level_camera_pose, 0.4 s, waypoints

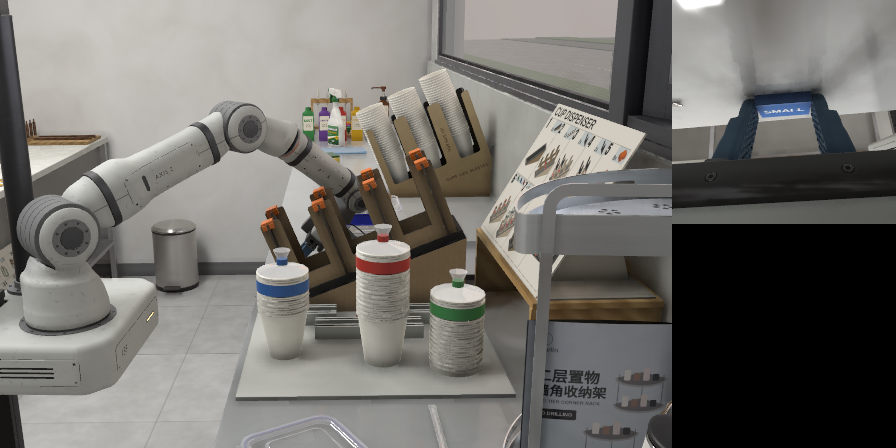R -107 557 1696, -67 74 3, -5 0 -100, 45. Camera 573, 0 26 96, 100 1 0
R473639674433574503495500400045

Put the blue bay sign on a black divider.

R473638674434575503495500400035
